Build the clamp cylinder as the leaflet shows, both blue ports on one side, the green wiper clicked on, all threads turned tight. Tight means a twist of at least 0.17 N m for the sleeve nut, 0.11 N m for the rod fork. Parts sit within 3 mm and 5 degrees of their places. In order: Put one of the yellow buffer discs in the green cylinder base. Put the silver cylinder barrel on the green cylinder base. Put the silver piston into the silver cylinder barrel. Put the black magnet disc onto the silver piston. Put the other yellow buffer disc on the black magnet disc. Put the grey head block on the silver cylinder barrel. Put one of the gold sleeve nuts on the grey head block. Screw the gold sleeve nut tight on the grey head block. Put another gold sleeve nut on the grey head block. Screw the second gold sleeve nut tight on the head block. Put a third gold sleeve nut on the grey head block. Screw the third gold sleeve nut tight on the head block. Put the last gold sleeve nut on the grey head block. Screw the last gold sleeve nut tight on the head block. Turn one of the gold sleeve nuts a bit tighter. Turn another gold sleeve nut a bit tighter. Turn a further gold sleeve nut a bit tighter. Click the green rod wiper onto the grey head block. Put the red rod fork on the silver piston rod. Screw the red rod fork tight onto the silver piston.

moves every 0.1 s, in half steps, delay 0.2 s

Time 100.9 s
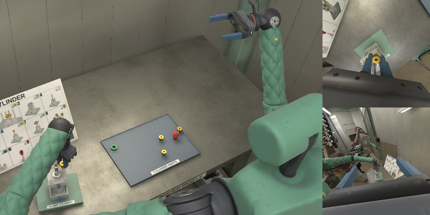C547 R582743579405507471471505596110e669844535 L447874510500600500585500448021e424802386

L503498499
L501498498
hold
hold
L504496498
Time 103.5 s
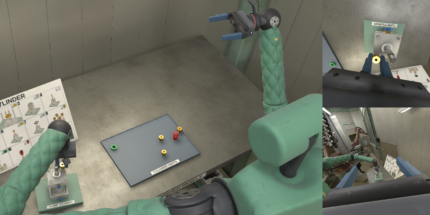C547 R582743579405507471471506596110e669844535 L447876509500600500401500516021e421793388

L502502497499614502500
L503502499499614502500e500496519
L503502499500614500500
L503502499500616500500
L504502498500616500500
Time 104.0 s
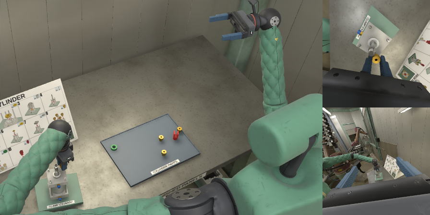C547 R582743579405507471471505596110e669844535 L446876510500600500464500593021e420790389

L504502498500616500500
L504502498500614500500e500498519
L504502498500612500500
L504502498500616500500
L504502498500616500500
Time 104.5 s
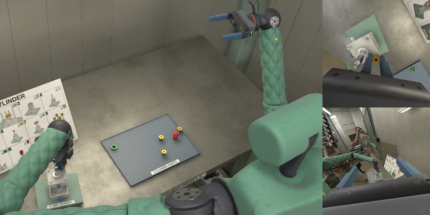C547 R582743579405507471471506596110e669844535 L446876510500600500555500583021e420788390

L504502498500616500500
L504502498500614500510e499496516
L504502498500582500507
L504502498500538500500
hold
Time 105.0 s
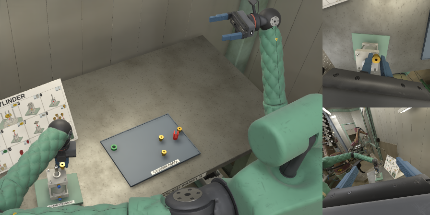C547 R582743579405507471471506596110e669844535 L447877510500600500600500500031e419786391

hold
hold
hold
L503496499500452500500
L503496499500406500500
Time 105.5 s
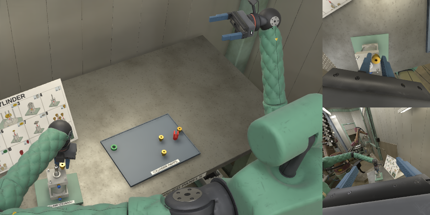C547 R582743579405507471471505596110e669844535 L447877510500600500600500498028e419786391

L501496498500388500500
L502496497500386500500e503512509
L502496497500388500500
L503496499499388502500
L504498498499388502500
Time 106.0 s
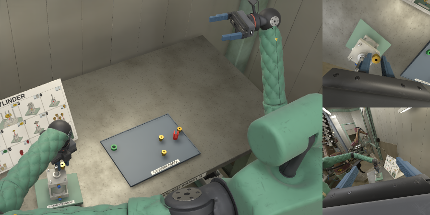C547 R582743579405507471471506596110e669844535 L447877510501600500558500582028e420788390

L502496497500386500500
L501496498500386500500e503512509
L501496498500386500500
L503496499499386502500
L504498498499386502500
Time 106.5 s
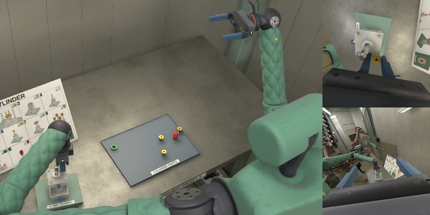C547 R582743579405507471471505596110e669844535 L447876510500600500459500591028e420790389

L503496499500388500500
L501496498500388500500e503514509
L503496499500386500500
L503496499500388500500
L504496498500386500500
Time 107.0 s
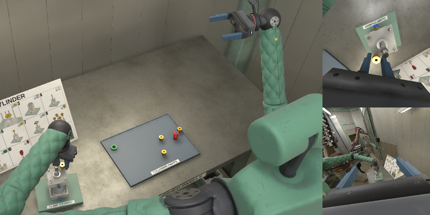C547 R582743579405507471471506596110e669844535 L447876510500600500400500509028e421793389

L503496499500388500500
L503498499500386500500e506518509
L501498498499386502500
L501496498499388502500
L504496498500386500500
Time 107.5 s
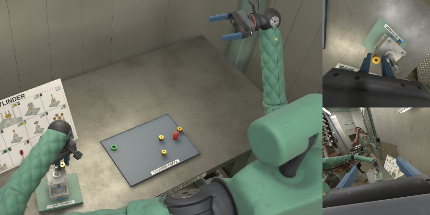C547 R582743579405507471471505596110e669844535 L447876510500600500443500418028e422796388

L503494499502386501500e506518509
L503496499500386500500
L503496499500388500500
L502498497500388500500
L501496498500390500472e508522510
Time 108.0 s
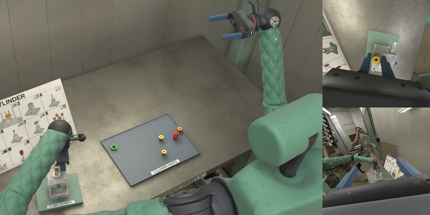C547 R582743579405507471471505596110e669844535 L447876510501600500543500410028e423800387

L503496499500422500500
L503498499501466503500
hold
L504498498500500500500
hold
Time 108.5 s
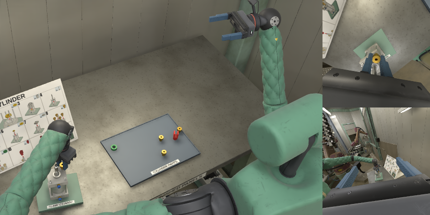C547 R582743579405507471471506596110e669844535 L447876510500600500585500448021e424802386

hold
L504498498500548500500
L504498498500594500500
L504498498500612500500
L504498498500612500500e496490517
L504498498500614500500
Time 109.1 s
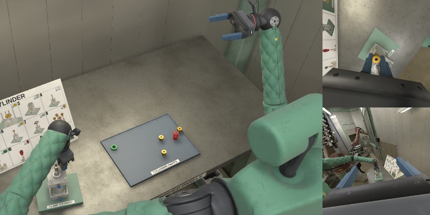C547 R582743579405507471471506596110e669844535 L447876510500600500536500407021e423800386

L504498498500614500500
L504498498500614500500
L504498498500616500500
L504498498500616500500e498492518
L504498498500614500500
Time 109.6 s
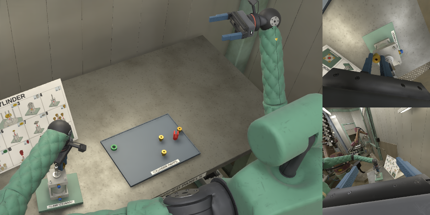C547 R582743579405507471471506596110e669844535 L447876510500600500437500422021e422797387

L504498498500614500500
L504498498500612500500
L504498498500616500500
L504498498500616500500e497494515
L504498498500612500500
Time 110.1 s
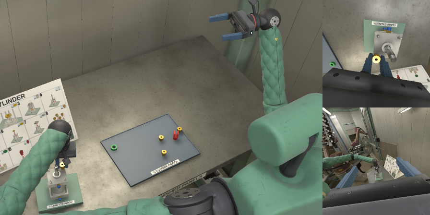C547 R582743579405507471471506596110e669844535 L447876510500600500401500516021e421794388

L502498497500614500500
L502498497500612500500
L502498497500614500500
L502498497500612500500e499494516
L502498497500614500500
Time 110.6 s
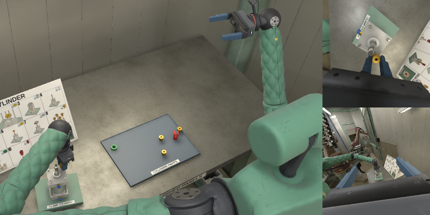C547 R582743579405507471471506596110e669844535 L447876510500600500455500589021e420791389

L502498497500614500500
L502498497500614500500
L502498497500614500500
L503498499500614500500e499496516
L503498499500614500500
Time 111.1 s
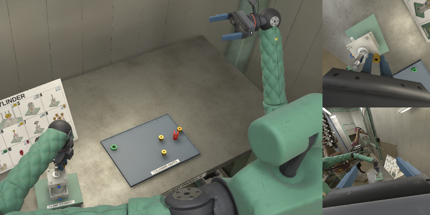C547 R582743579405507471471506596110e669844535 L447876510500600500564500577021e420788390

L503498499500614500500
L503498499500612500510
L504498498500578500508
L504498498500534500500
hold
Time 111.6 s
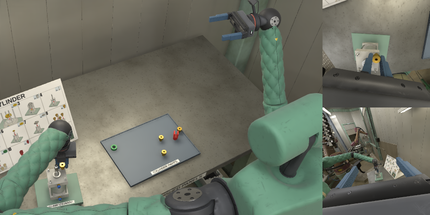C547 R582743579405507471471506596110e669844535 L447877509500600499600500500031e419786391

hold
hold
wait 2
L503496499500454500500
L503496499500406500500e501506513
L501496498500386500500
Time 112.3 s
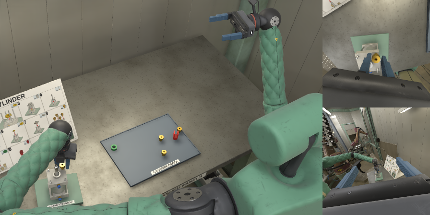C547 R582743579405507471471506596110e669844535 L447877510500600500598500521029e419787391

L501496498502386501500
L503496499500386500500
L504498498500386500500
L503496499499390502500
L501496498499386502500
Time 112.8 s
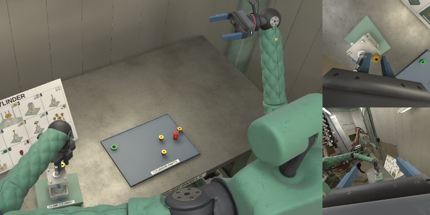C547 R582743579405507471471505596110e669844535 L447877510500600500540500592029e420788390

L501496498500388500500e504514512
L503498499500388500500
L503496499500388500500
L504496498500386500500
L501496498500386500500
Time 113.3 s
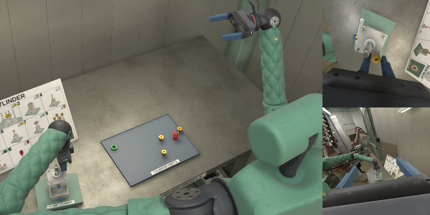C547 R582743579405507471471506596110e669844535 L447877510500600500440500580029e420791389

L501498498500388500500e503512509
L503496499500386500500
L504496498500386500500
L504498498500388500500
L503496499500388500500
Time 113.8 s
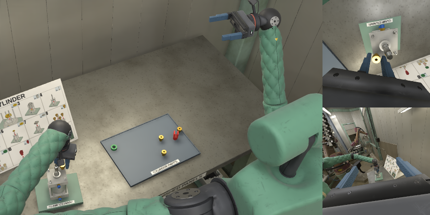C547 R582743579405507471471506596110e669844535 L447877509500600500403500477029e421794388

L503496499500386500500
L501496498500386500500e507520512
L501496498500388500500
L503496499500386500500
L503496499500388500500e507520512
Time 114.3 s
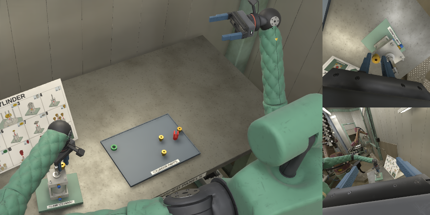C547 R582743579405507471471506596110e669844535 L447876510500600500462500407029e422797387

L504498498500388500500
L501496498500388500500
L501498498500388500500
L501496498499390502471e507520512
L503496499499422502500
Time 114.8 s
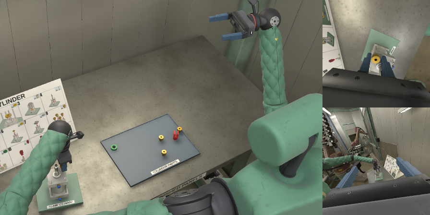C547 R582743579405507471471506596110e669844535 L447877510500600500561500421029e424801386

L504496501500466500500
hold
hold
L504496498500500500500
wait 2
L506496499500548500500
L506496499500594500500
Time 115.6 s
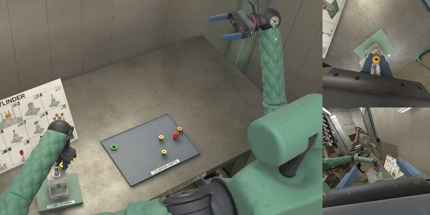C547 R582743579405507471471506596110e669844535 L447876510500600500585500447021e424802386

L506496499500612500500
L506496499500614500500
L506496499500614500500e496490517
L506496499500614500500
L504496498500616500500
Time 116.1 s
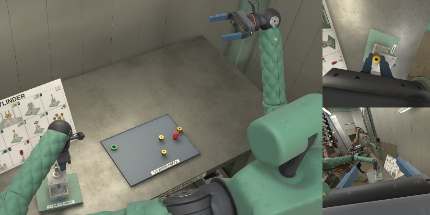C547 R582743579405507471471506596110e669844535 L446877510500600500517500401021e423799387

L505496496500614500500
L505496496498614499500
L505496496498616499500e498492518
L505496496498614499500
L505496496500616500500
